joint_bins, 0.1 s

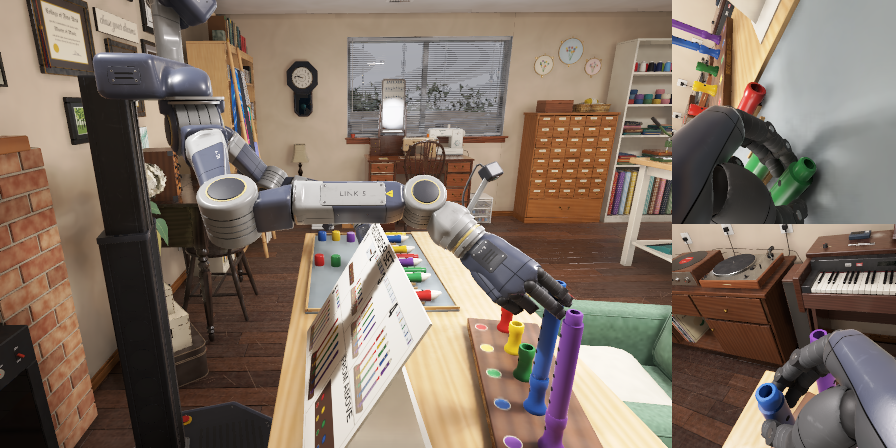R joints 75 69 -77 59 23 -47 116, 577 -696 218, 75 -11 -66, -15 -99 -1, 17, tips 15 29 124, 24 61 125, 5 61 125, -10 43 56, -22 42 51. L joints 7 47 -64 55 78 -47 -88, 549 -94 24, 39 -17 -90, 25 96 -7, 27, tips 15 -26 124, 23 -68 125, 6 -68 125, -10 -40 66, -21 -39 60. Torso joints 676. Base. Camera 128 -1125 496, 26 92 -29, 96 -27 -1

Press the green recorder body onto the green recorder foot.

128 127 128 127 126 129 129 4 128 129 127 128 128 128 128 128 128 128 128 128 128 128 128 128 128 128 127 128 128 127 50 128 128 128 128 129 128 128 129 128 128 128 128 128 128 128 128 128 128 128
